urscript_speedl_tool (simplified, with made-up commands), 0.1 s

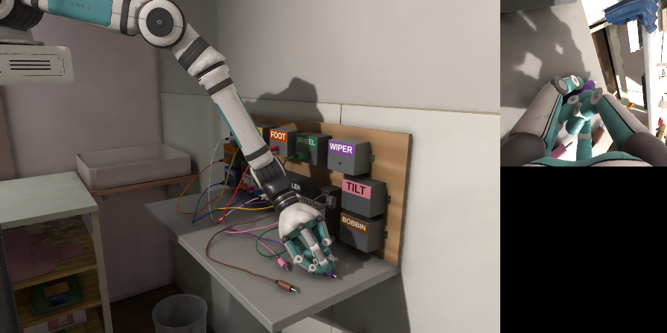R 157 398 699, 47 70 -53, -66 -12 -74, 12, tips 0 -14 149, -20 6 98, 10 13 147, -5 11 145, 9 3 130. Base. Camera 415, 0 24 97, 100 2 0

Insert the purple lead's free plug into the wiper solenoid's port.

speedl(in_tool([0.007, -0.004, -0.014, 0.00, 0.00, 0.00]), a=5)
rq_move(255)
set_thumb([0.000, 0.000, 0.000])
set_index([0.000, 0.000, 0.000])
set_middle([0.000, 0.000, 0.000])
set_ring([0.000, 0.000, 0.000])
set_little([0.000, 0.000, 0.000])
set_base([0.000, 0.000, 0.00])
